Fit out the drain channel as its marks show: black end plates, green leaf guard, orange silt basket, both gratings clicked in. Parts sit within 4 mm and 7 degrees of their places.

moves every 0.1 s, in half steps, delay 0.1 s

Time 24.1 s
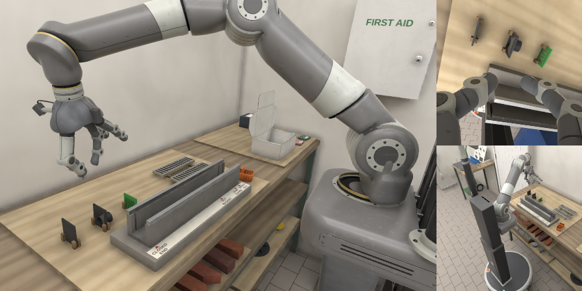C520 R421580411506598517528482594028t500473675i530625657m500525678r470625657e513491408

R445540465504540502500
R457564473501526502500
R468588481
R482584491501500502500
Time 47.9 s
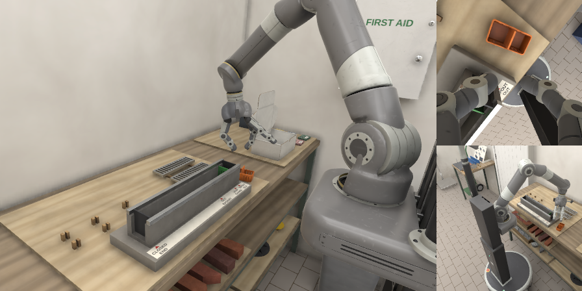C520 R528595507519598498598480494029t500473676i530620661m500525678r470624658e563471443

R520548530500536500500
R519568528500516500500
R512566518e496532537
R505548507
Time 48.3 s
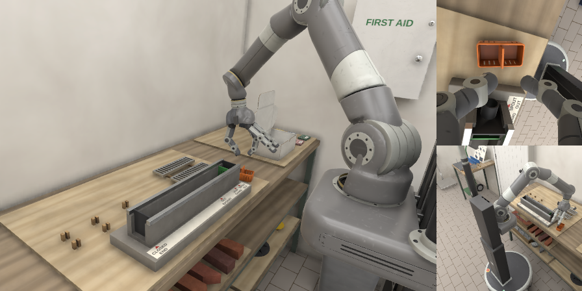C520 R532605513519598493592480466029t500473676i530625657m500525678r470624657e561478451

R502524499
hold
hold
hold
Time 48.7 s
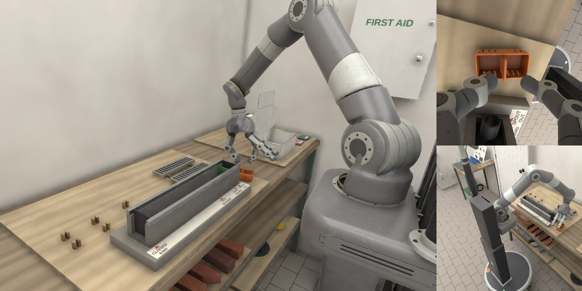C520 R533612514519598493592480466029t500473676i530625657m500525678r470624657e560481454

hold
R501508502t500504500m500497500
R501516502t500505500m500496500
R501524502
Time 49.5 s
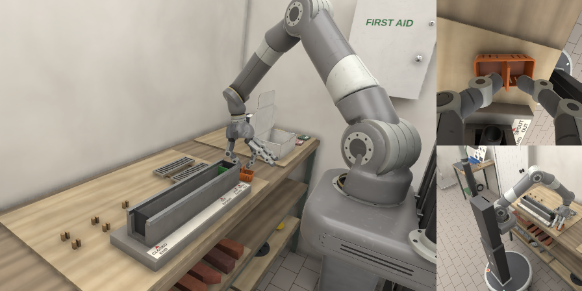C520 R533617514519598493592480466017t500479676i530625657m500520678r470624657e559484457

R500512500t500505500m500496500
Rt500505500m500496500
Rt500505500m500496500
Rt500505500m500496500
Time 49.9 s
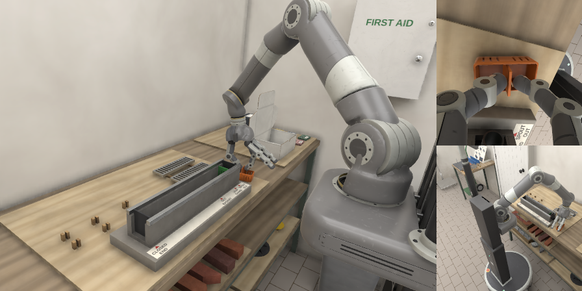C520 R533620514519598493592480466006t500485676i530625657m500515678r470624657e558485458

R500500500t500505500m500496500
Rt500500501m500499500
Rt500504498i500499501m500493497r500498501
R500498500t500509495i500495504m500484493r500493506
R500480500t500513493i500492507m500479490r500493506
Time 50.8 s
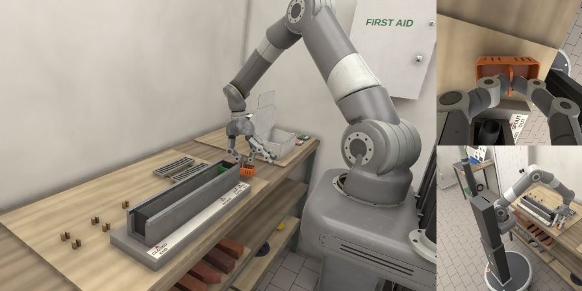C520 R533614514519598494593480468000t500489675i530618663m500511677r470615664e560481454

R495428489498466501500i500492505m500480491r500492505
R489434484498466501500i500494504r500492505
R486440480500466500500i500497502r500492505
R481452472500466500500i500497502r500493504
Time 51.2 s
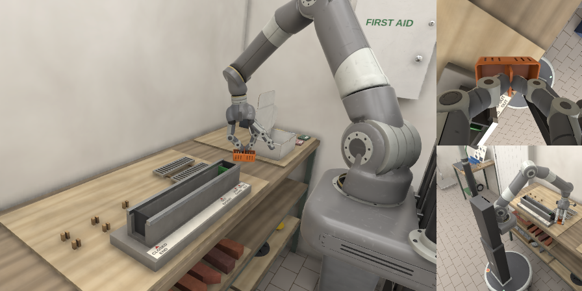C520 R531598512519598499598481492000t500489675i530607670m500511677r470606671e564472445

R475464464498466501500
R471476454497466499500i500499500
R467486448497466499500
R462494441500466500500i500499500r500498501
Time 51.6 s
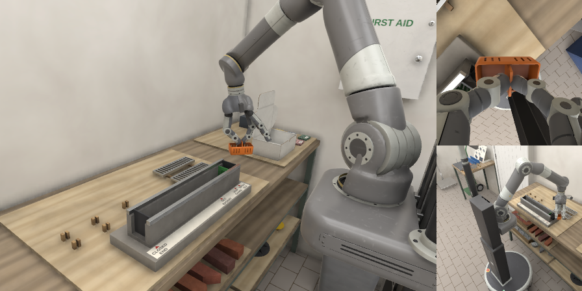C520 R526588504518598504596482522000t500489675i530604673m500511677r470599675e566466437

R458498439500466500500i500496502e504484473
R460500438498468501500
R460500438498468501500i500495502
R459500436498466501500
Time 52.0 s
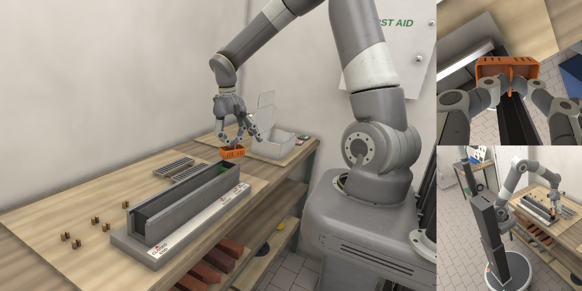C520 R518587492517598508588482543000t500489675i530602673m500511677r470597676e566463431

R459498436498466501500i500496501
R460500438498466501500i500496502
R458500439499466503500
R460500438498468501500
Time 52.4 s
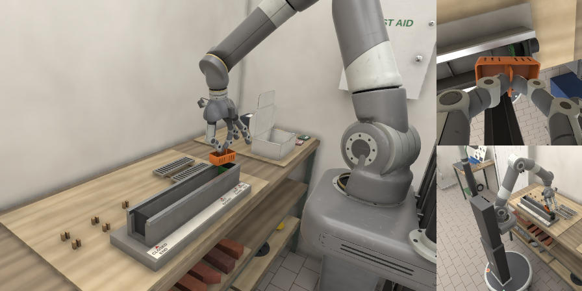C520 R508587477513598512572483567000t500489675i530596675m500511677r470597676e565461425

R463502443498470501500
R474512462498478501500
R488518482500490500500
R495514493500496500500
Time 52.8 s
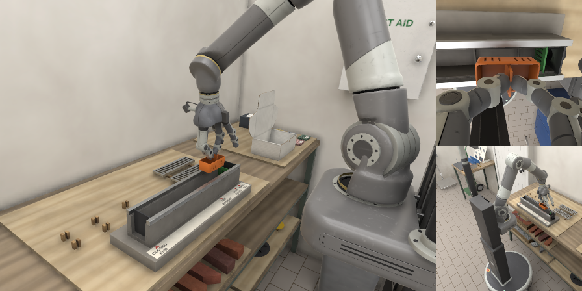C520 R500588465510599514557483581000t500489675i530594677m500511677r470597676e564460422

hold
hold
hold
R500500500i500509496r500506496
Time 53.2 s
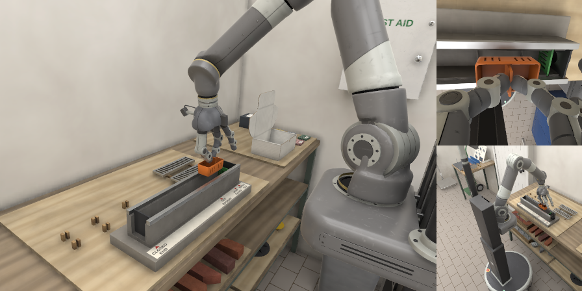C520 R499590464509599514554483582000t500489675i530594677m500511677r470597676e563460422

Ri500509495r500509495
Ri500509495r500509495
Ri500509495r500509495
Ri500509495r500509494
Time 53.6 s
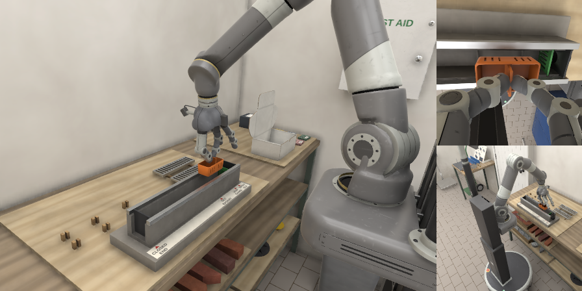C520 R499590464509599514554483582000t500489675i530602673m500511677r470605672e563460422

Ri500509494r500509494
Ri500508494r500508494
Ri500508494r500508494
hold
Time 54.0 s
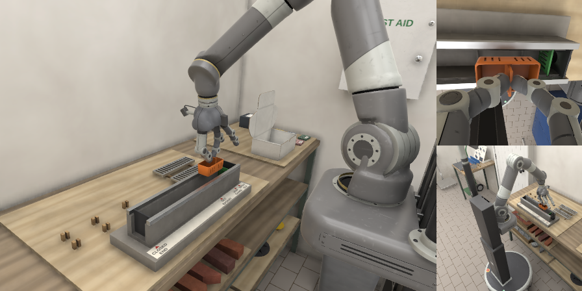C520 R499590464509599514554483582000t500489675i530613666m500511677r470615665e563460422

hold
R500510500498500501500
R500520500497500499500
R500524500e492510520
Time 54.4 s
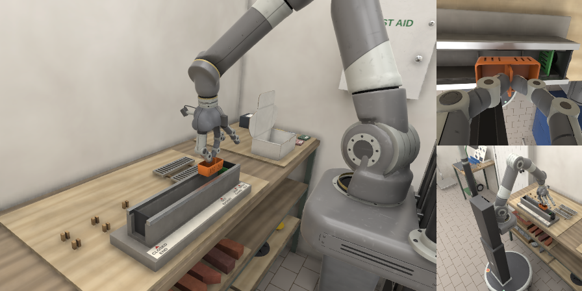C520 R499590464509599514554483582000t500489675i530618662m500511677r470620661e563461423

R498524501
R500526500
R500530500
R500540500502500499500
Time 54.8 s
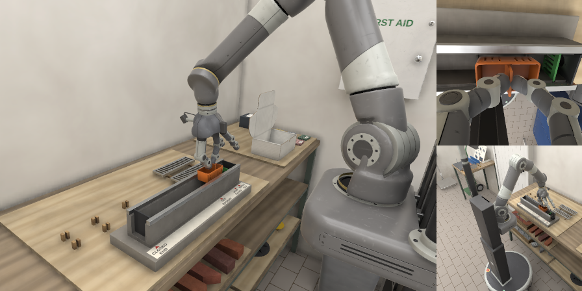C520 R499597464510599513554484583000t500489675i530618662m500511677r470620661e560463426

R499548498
R499542498
R500530500
R502514499
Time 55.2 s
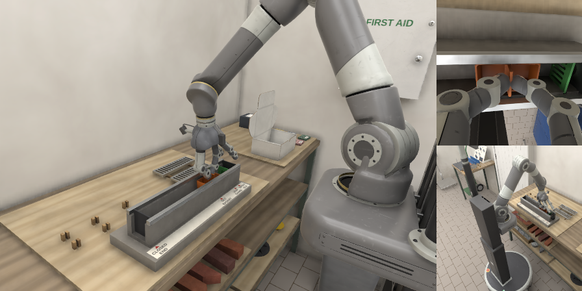C520 R499605464511599513554483583000t500489675i530618662m500511677r470620661e555466430

hold
hold
hold
hold
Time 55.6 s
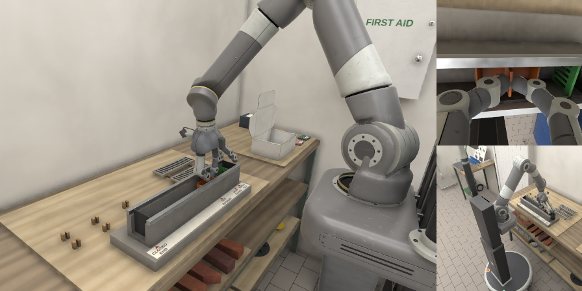C520 R499608464510599513554483583000t500489675i530618662m500511677r470620661e555467431

R500504500t500506497i500504497m500490496r500503497
R500504500502500499500t500499500i500501500m500499500r500501500
Rt500498500i500499501m500501500
R500498500500500500500t500498500m500503500r500498501
R501484502495500503500t500497500m500504500
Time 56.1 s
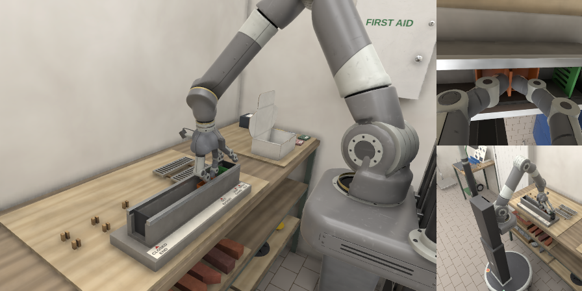C520 R499609464511598514554482582001t500487676i530620661m500512678r470622660e554467431

R501466502490500507500t500491500i500501499m500508500r500501499
R503446501488502511500t500486500i500503497m500511500r500504497
R503436501485502513500i500504496r500504497
R501444502485500510500i500504496r500503498
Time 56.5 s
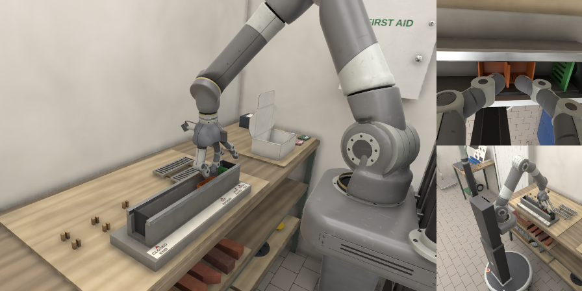C520 R499602464506599508555490583016t500480676i530620661m500519678r470622659e560464430

R499462503488500508500i500503497e533492499
R499480503i500502498
Rm500501500
hold
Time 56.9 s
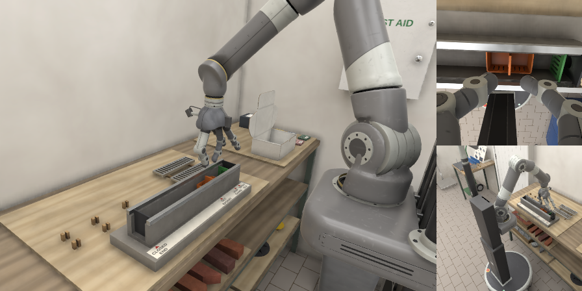C520 R499592464500600500556500583029t500473676i530624657m500525678r470625657e568462428

Ri500501500
Rt500499501
Rt500490504i500495504m500509503r500495504
Rt500469507i500484512m500526505r500485511
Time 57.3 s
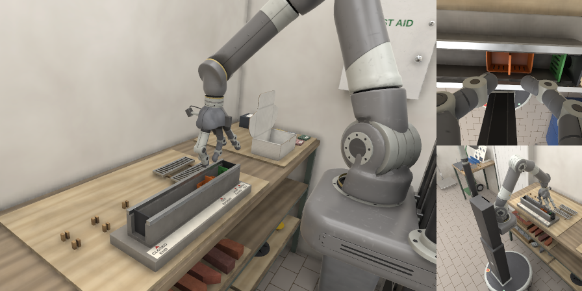C520 R499592464500600500556500583030t500472676i530626656m500525678r470625657e568462428

Rt500449504i500474518m500549504r500477516
Rt500445497i500472516m500550499r500472516
Ri500479511m500535496
Rt500477493m500521494
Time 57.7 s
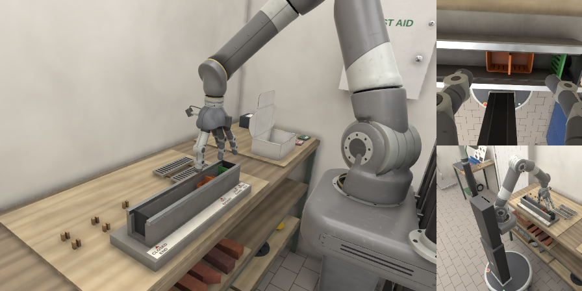C520 R499592464500600500556500583099t500438683i530607670m500560684r470607670e568462428

Rm500511497
Rt500496498
R498500501500498500500t500502499i500495500m500496499r500495500
R496500508500492500500t500511499i500487500m500488500r500487500
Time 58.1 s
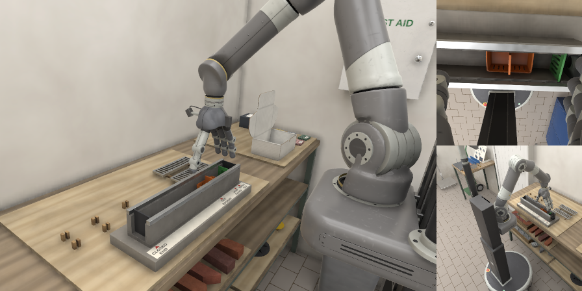C520 R499592464500600500556500583152t500408676i530591678m500590678r470591678e568462428

R494500516500484500500t500511500i500488500m500489500r500488500
R492502527500476500500t500510500i500489500m500489500r500489500
R488500535500468500500t500508500i500489500m500489500r500488500
R484500537500464500500t500507500i500489500m500489500r500488500
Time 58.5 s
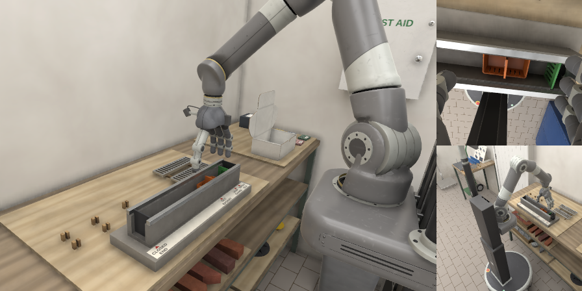C520 R498593468500600500545500589134t500420676i530577678m500577678r470577678e567463431

R486500539500464500500t500506500i500489500m500489500r500488500
R486502539500464500500t500506499i500489500m500489500r500488500
R486502539500466500500t500507499i500489500m500489500r500488500
R486502539500466500500t500508499i500489500m500489500r500490500
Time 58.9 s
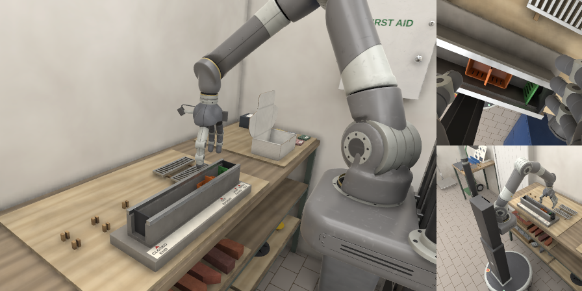C520 R495593475500600500522500598115t500426677i530565678m500565678r470564678e566467438

R487500538500464500500t500509500i500495500m500496500r500495500
R487500538500464500500t500510500i500496500m500496500r500497500e501520533
R484500537501464502500t500511500e501522533
R486502539501464502500t500501500r500498500e499522530
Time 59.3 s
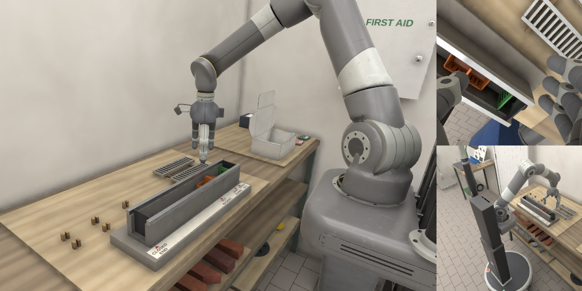C520 R492593485500600500491501600095t500436676i530555678m500555678r470554678e565471445

R486502536500466500500t500504500i500495500m500495500r500495500e495524528
R484500537500466500500t500504500i500499500m500499500r500499500e495524528
R486500539500464500500t500503500i500499500m500499500r500499500
R487502541500464500500t500509500i500497500m500497500r500497500
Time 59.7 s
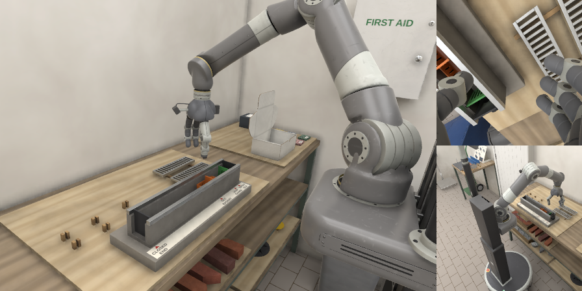C520 R488593493500600499464501593086t500442676i530551678m500551678r470551678e564477452

R486502539501464502500t500502500i500501500m500501500r500502500
R486502536503464501500r500502500
R488502535502466499500
R487504533500466500500
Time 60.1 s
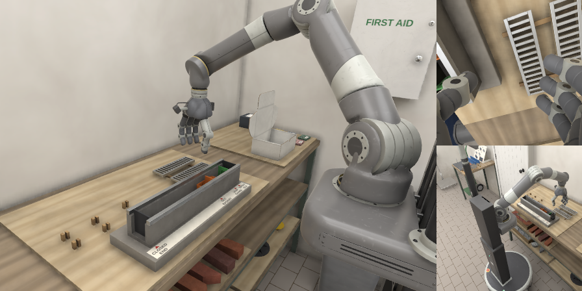C520 R485594502500600500439500580081t500446676i530551678m500551678r470551678e563482457

R487510533500464500500
R490518531500468500500
R489532527501474502500
R492562520501484502500e492542530
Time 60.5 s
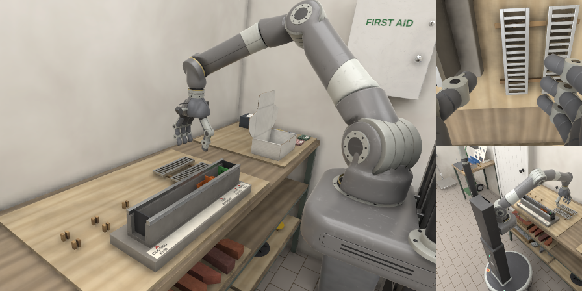C520 R483595508500600500422501563083t500446676i530552678m500552678r470552678e560489462

R496586512e487548531
R497578507e489538522
R497554499e492524513
R501526497e497512507
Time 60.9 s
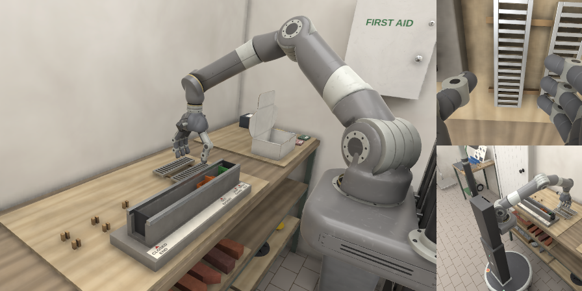C520 R481612513500600499417501555083t500446676i530552678m500552678r470552678e558498468

hold
hold
hold
R500510500t500504500i500496500m500496500r500496500
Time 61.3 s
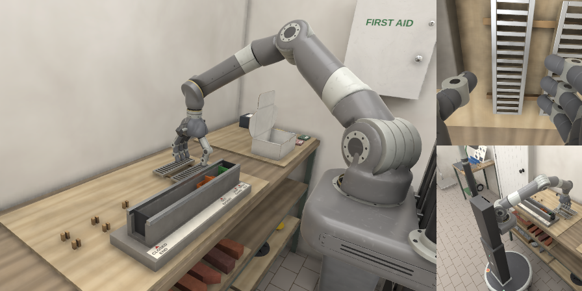C520 R481615512500600500417500555083t500446676i530552678m500552678r470552678e557500469

R501522502t500505500i500495500m500495500r500495500
R499532503500498500500i500495500r500495500
R499534503t500505500i500495500m500495500r500495500
R501532502t500505500i500495500m500495500r500495500
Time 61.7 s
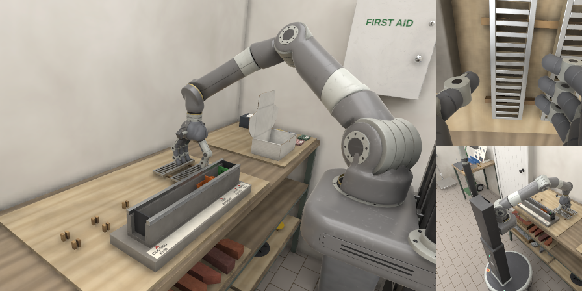C520 R481619513500600500416500555076t500449676i530548678m500548678r470548678e556502470

R501528502t500505500i500495500m500495500r500495500
R500520500t500505500i500495500m500495500r500495500
R499512498t500505500i500495500m500495500r500495500
R499506498t500505500i500495500m500495500r500495500
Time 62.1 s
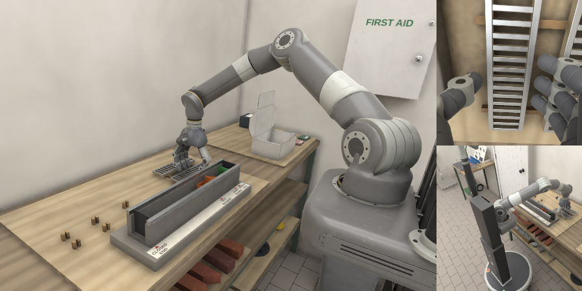C520 R481625513500600500416500555065t500454676i530543678m500543678r470543678e555505471

R500502500t500505500i500495500m500495500r500495500
Rt500505500i500495500m500494500r500495500
Rt500501500i500495500m500494500r500495500
Rt500504499i500498499m500498499r500498499
